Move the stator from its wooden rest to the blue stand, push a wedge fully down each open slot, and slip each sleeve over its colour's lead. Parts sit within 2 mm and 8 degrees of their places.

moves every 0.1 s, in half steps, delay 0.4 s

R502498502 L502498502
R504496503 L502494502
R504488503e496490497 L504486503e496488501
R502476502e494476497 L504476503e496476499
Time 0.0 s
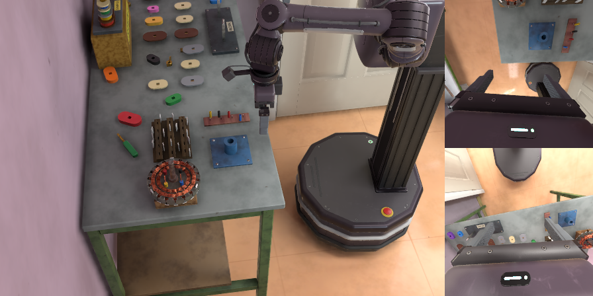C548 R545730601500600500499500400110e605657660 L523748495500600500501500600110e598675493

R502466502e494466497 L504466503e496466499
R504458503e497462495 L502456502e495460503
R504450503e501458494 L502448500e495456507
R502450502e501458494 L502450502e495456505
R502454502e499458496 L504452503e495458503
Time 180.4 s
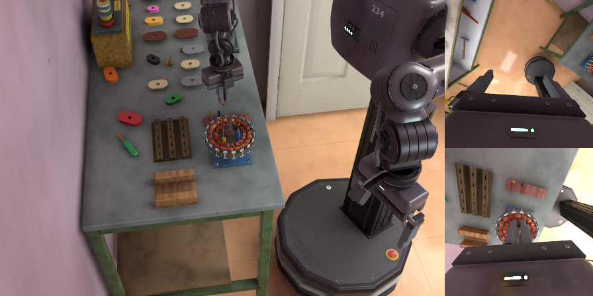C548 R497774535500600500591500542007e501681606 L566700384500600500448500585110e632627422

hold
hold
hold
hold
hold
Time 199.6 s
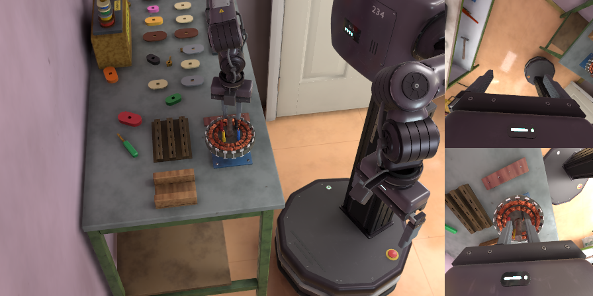C548 R503780525500600500598500482028e496684593 L566700384500600500448500585110e632627422

R502498502
R502498502500500500472
hold
hold
hold
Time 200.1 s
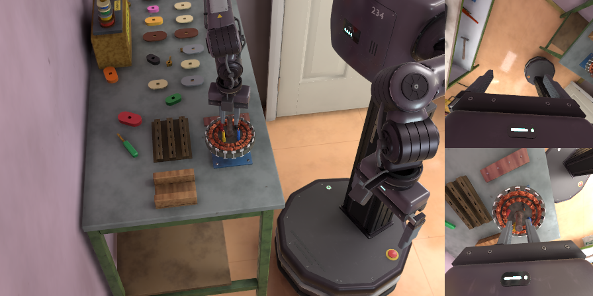C548 R502780521500600500598500482028e494683589 L566700384500600500448500585110e632628422

hold
hold
hold
R502496502
R502492502
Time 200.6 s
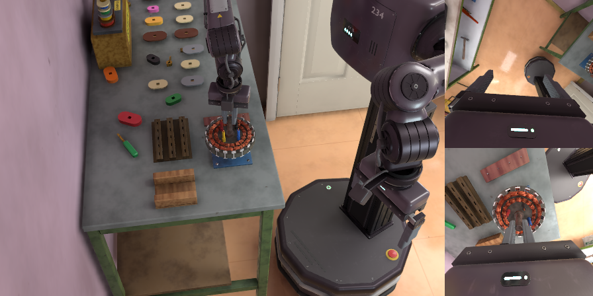C548 R501780521500600500598500482014e494683589 L566700384500600500448500585110e632628422

R502490502
R502488502
R502488502500502500500
R502488500500504500500
R502490500
R502494500
R502496500
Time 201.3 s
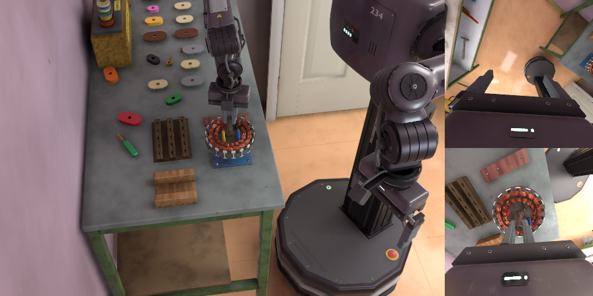C548 R501780521500600500598500482014e494683589 L566700384500600500448500585110e632628422

R502500500
hold
hold
R502496500
R502492500
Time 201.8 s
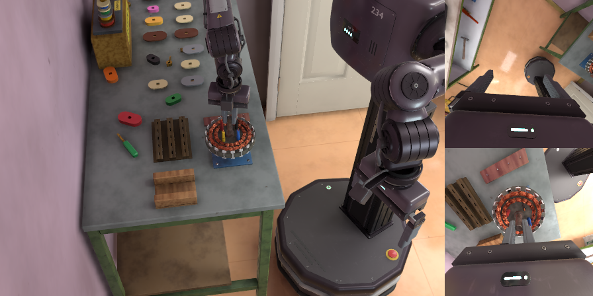C548 R501780521500600500598500480014e494684588 L566700384500600500448500585110e632628422

R502490500
R502488500
R502488500498498500500
R502488500498496500500
R502490500
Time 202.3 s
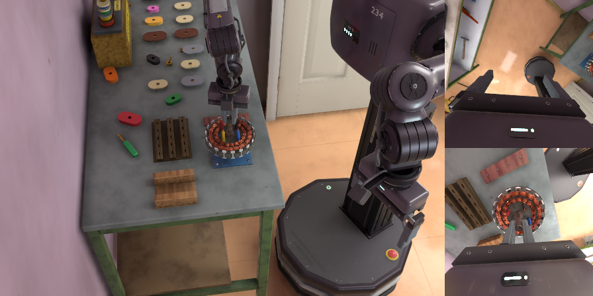C548 R501780521500600500598500480014e494684588 L566700384500600500448500585110e632628422

R502494500
R502496500
R502500500
hold
hold
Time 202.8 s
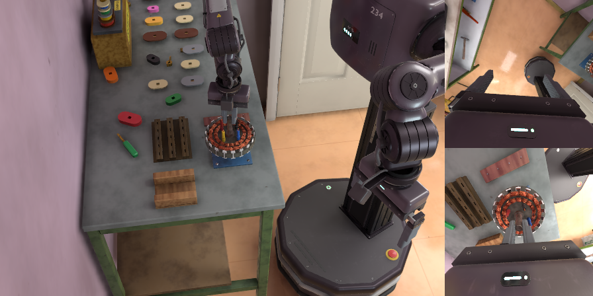C548 R501780521500600500598500482014e494684589 L566700384500600500448500585110e632628422

R502500500500500500514
hold
hold
hold
hold
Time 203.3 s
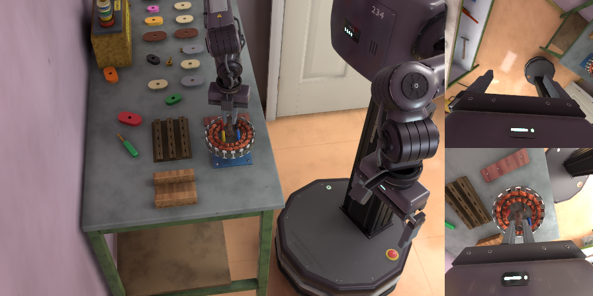C548 R501780521500600500598500482014e494684589 L566700384500600500448500585110e632628422

R501500504
R501494504
R501484504
R502472502
R502464502e500476502
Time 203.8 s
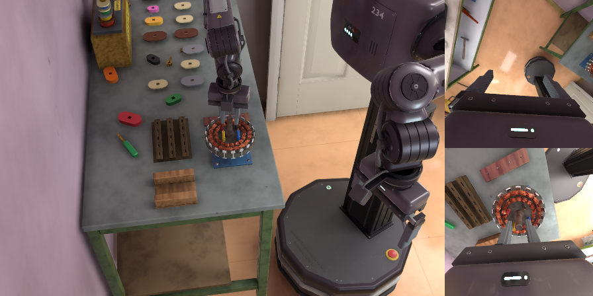C548 R501780520500600500598500482028e494684588 L566700384500600500448500585110e632628422

R495464503500500500532e500464498
R487472506e502464502
R470480509e503476507
R447484515e504486513
R432488518e504488513
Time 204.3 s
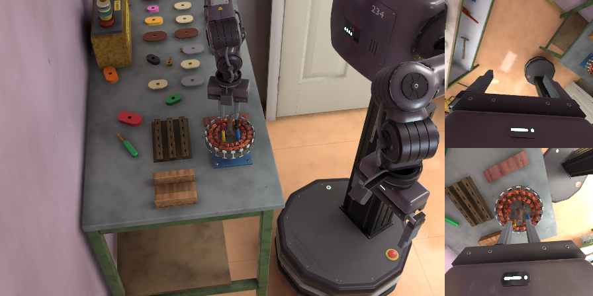C548 R501772521500600500598500482028e494678590 L566700384500600500448500585110e632627422

R427490519
R438488515
R459490511
R479494506
R493496505
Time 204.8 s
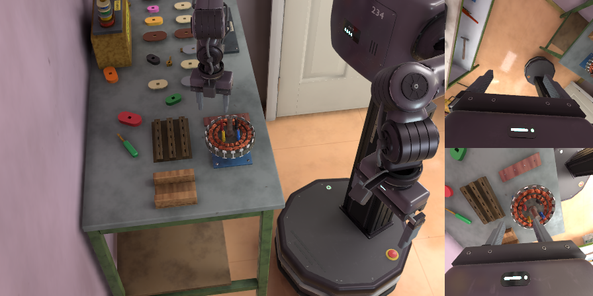C548 R486768524500600500598500482060e496674593 L566700384500600500448500585110e632628422

R500498502
hold
hold
hold
hold
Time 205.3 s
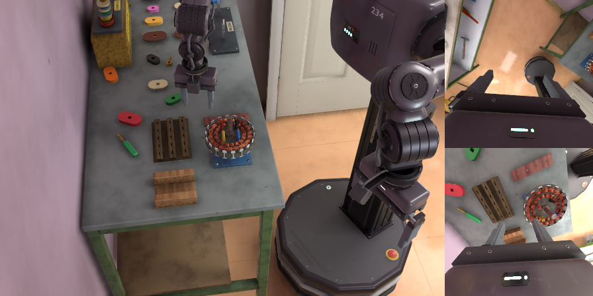C548 R479767526500600500598500482060e496674593 L566700384500600500448500585110e632628422

hold
hold
hold
hold
hold
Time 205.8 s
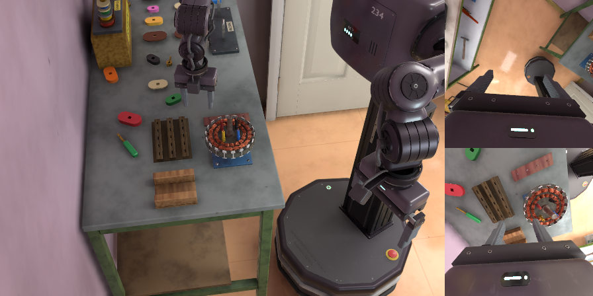C548 R479767526500600500598500482060e496674593 L566700384500600500448500585110e632628422

hold
hold
hold
hold
hold
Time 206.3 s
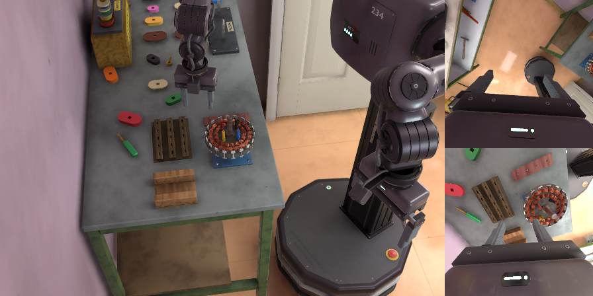C548 R479767526500600500598500482060e496674593 L566700384500600500448500585110e632628422

done
